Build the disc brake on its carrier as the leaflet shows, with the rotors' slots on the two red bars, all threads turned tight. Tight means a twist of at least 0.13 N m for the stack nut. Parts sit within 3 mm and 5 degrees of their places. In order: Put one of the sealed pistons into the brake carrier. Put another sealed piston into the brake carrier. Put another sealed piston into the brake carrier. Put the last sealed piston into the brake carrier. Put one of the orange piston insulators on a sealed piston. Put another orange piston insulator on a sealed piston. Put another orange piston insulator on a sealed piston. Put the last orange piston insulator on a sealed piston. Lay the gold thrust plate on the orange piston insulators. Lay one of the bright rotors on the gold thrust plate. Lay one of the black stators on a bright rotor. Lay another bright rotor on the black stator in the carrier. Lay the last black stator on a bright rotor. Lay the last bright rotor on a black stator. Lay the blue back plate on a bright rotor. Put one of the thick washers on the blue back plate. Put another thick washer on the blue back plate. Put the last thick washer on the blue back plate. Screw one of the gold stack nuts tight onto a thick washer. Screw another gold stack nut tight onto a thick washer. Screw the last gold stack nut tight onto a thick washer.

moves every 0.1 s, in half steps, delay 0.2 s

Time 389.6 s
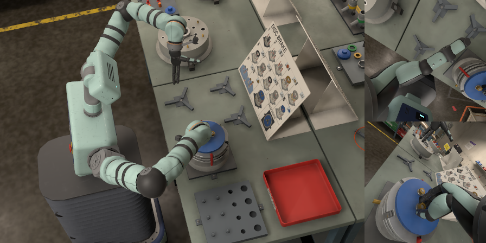C553 R492877514500600499517501599015t513525604i518553605m503552605e453813431 L468856576500542409519411459071t601496542i519411604m504415608e414829650

R497498497500392500500
R498498499500392500500i500501500m500502500
R500498500500390500500t500499501i500499500m500499500
R500498500498390499500m500499500e536496595
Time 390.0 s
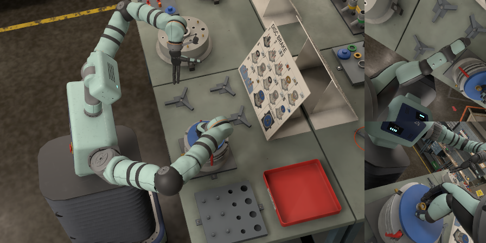C553 R492876513500600500440500580025t513521604i518559605m504559605e465820439 L468856576500542409519411459071t601496542i519411604m504415608e414829650

R500498500497392497500
R500498500497392497500
R498498499497392497500
R498498499497392497500e489466580
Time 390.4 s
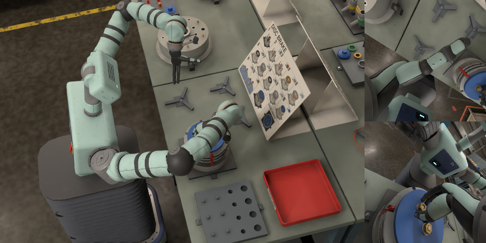C553 R493876514500600501400500510025t513520605i518558605m504558605e473820457 L468856576500542409519411459071t601496542i519411604m504415608e414829650

R500496500497392497500
R501496498497390497500
R501496498498390496500
R500496497498390496500
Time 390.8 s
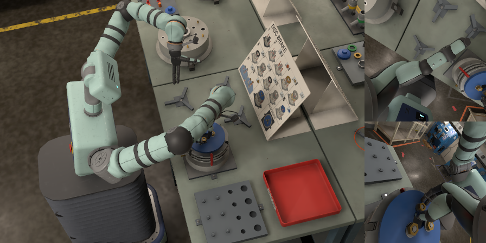C553 R493877514499600501425500434025t513520605i518558605m504558605e471813473 L468856577500541409519411459071t601496542i519411604m504415608e414829650

R500496497500392497500
R498496499498392499500
R498496499498392499500
R498496499501394498500
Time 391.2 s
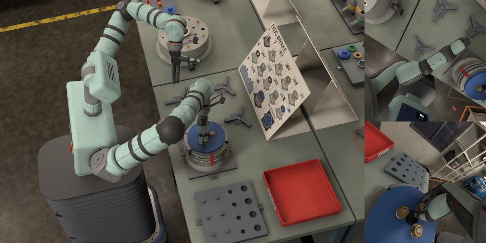C553 R493877514500600500498500400025t513520605i518558605m504558605e465806476 L468856577500541409519411459071t601496542i519411604m504415608e414829650

R498496499501394498500
R497496497500394500500
R496496499500394500500
R496498499502398501500
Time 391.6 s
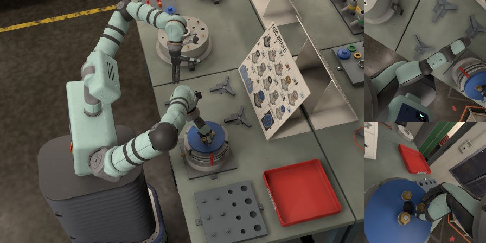C553 R493877515500600500573500432025t513520605i518558605m504558605e461802465 L468856577500541409519411459071t601496542i519411604m504415608e414829650

R497498497502414501500
R498498496501436498500
R500498497501466498500
R498496499502490501500
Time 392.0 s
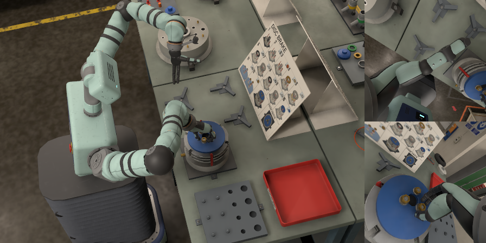C553 R492876515500600499600500501025t513520605i518558605m504558605e458806446 L468856576500541409519411459071t601496542i519411604m504415608e414829650

hold
hold
hold
hold
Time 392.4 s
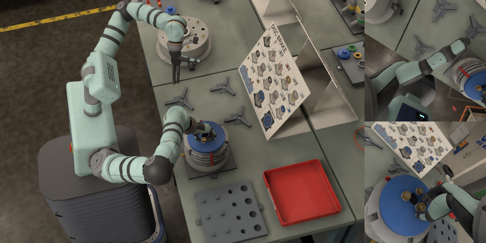C553 R492876515501600500599500516025t513520605i518558605m504558605e457808441 L468856576500541409519411459071t601496542i519411604m504415608e414829650

hold
R498498499500516500500t500504500i500497500m500498500
R498498499500532500500t500506500i500495500m500495500
R497496500500536500500t500506500i500495500
R497496500500534500500t500505500i500495500m500495500e506482539
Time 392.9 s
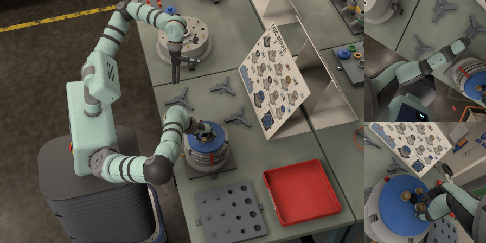C553 R492876515500600500599500511024t513521605i518557605m504558605e457808442 L468856576500541409519411459071t601496542i519411604m504415608e414829650

R498498499500524500500t500502499i500499500m499500500
R498498499500514500500t500505498i500497499m500500499
R498498499500508500500t500508497i500496498m500500499
R500498497500510500500t500506499i500497499
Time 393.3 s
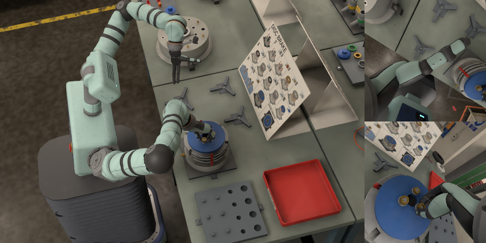C553 R492876515500600500599500487014t513526605i518552606m503553605e458804449 L468856577500541409518411459071t601496542i519411604m504415608e414829650

R500498497500524500500m500499500
R500496497500546500500t501507498i499497499
R501496498500574500500t501509498i499496499m500498500
R501498498498598499500t501509497
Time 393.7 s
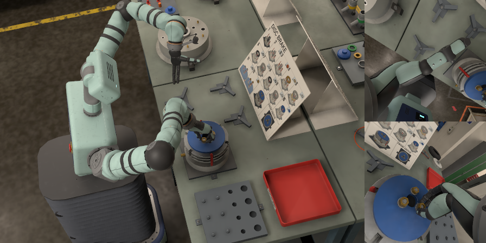C553 R492876515500600500597500476013t513527605i518551605m503553604e459803452 L468856576500541409519411459071t601496542i519411604m504415608e414829650

R500498497498606499500t501510497i500495499
R498498496500608500500t502512496i500494498
R500498494500608500500t502512496i500493498m500497499
R500498494500608500500t502512496
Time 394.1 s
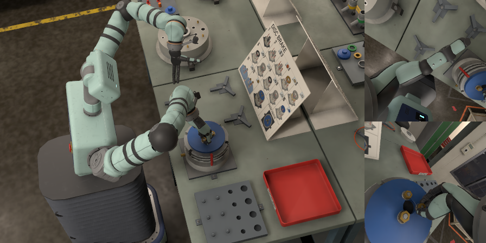C553 R493876515500600500560500420011t512528604i518551605m503552605e462802468 L468856577500541409519411459071t601496542i519411604m504415608e414829650

R497498495500608500500t502513496i499493498m500496499
R497498495500606500500
R497498495500606500500i499492497
R497498495501608498500
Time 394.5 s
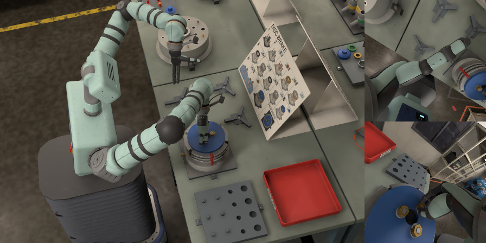C553 R493876515500600500481500402010t513528604i518550605m503552605e466807477 L468856577500541409519411459071t601496542i519411604m504415608e414829650

R495498496501608498500
R495498496500606500500
R495498496500608500500t500511497i499494498e513534437
R494498498500608500500t500509497
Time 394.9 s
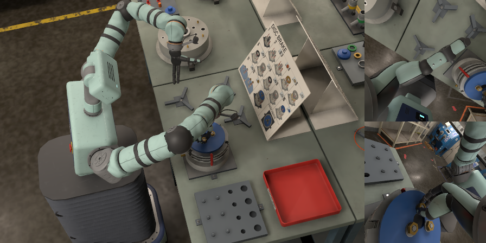C553 R493877514501600500415501448010t513528604i518550605m503552605e472815470 L468856576500541409519411459071t601496542i519411604m504415608e414829650

R494498498501608498500t501511497
R496498499503608500500t501512496i500493498
R496498499503608500500t501513496e467502419
R497498500501610498500m501496498
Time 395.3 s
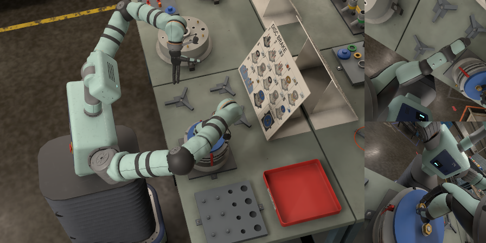C553 R492877514501600499404501528010t513528604i517550605m503552605e472821453 L468856576500541409519411459071t601496542i519411604m504415608e414829650

R496498502501610498500t501512496
R497498500501608498500
R499498502501608498500
R499498502501604498500e452462476
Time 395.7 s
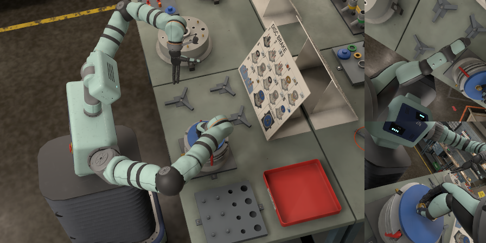C553 R492877514500600499456501590010t513528604i518550605m503552605e463820436 L468856576500541409519411459071t601496542i519411604m504415608e414829650

R499496502503576497500
R499496502501546498500
R496500505502532501500e483464520
R499498502500528500500t501509497i499495498m500496498e472436542
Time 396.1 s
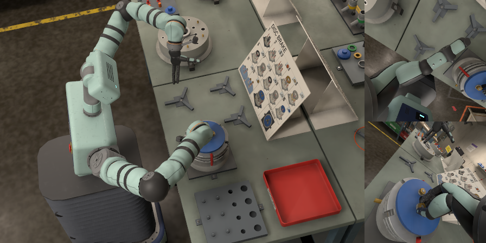C553 R492877514500600500527500596010t513528604i518550605m504552605e453814430 L468856576500541409518411459071t601496542i519411604m504415608e414829650

R498496499498516499500t501511497m500497499
Rt501510497
Rt501509498
Rt501509497i500496499
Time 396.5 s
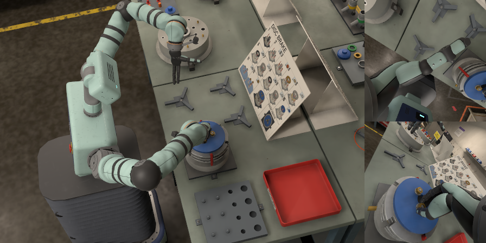C553 R492877515500600500545500589010t513528604i518550605m504552604e448804435 L468856576500541409518411459071t601496542i519411604m504415608e414829650

Rt500506498i500497499m500498499
R498498499500496500500t500501500i500499500m500499500
R498498499500490500500t500499500i499500500m500501500
R498498499501480498500t500498500i500501500m500502500e520532483
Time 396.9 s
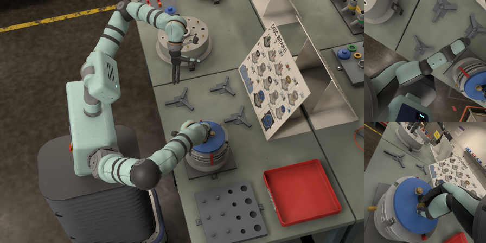C553 R492877514500600500545500589011t513528604i518551605m504552605e448804435 L468856576500541409519411459071t601496542i519411604m504415608e414829650

R498498499500458500500t500498500i500502500m500503500e534556474
R498498496499426502500t500498500i500503500m500503500
R500498494500402500500t499495500i500505500m500504500
R500496497500392500500i500505500
